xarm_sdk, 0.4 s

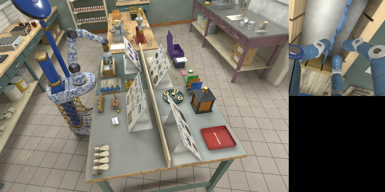R 415 91 99, -2 -2 -100, 94 -34 -1, 23, tips 0 -20 147, 17 10 146, -17 10 147. Base. Camera 295 -1551 1095, 21 69 -70, 94 -34 -6
arm.set_servo_cartesian([415.2, 91.0, 98.9, -179.4, 1.3, 70.0])
arm.set_gripper_position(139)
arm.move_thumb(0.0, -19.9, 146.7)
arm.move_index(16.6, 9.9, 146.4)
arm.move_middle(-16.9, 10.1, 146.6)
base.move(0.0, 0.0, 0.0)

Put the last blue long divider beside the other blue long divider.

arm.set_servo_cartesian([400.6, -0.7, 117.9, -179.7, 1.1, 49.6])
arm.set_gripper_position(143)
arm.move_thumb(0.0, -20.1, 146.7)
arm.move_index(17.0, 9.8, 146.3)
arm.move_middle(-17.0, 10.1, 146.5)
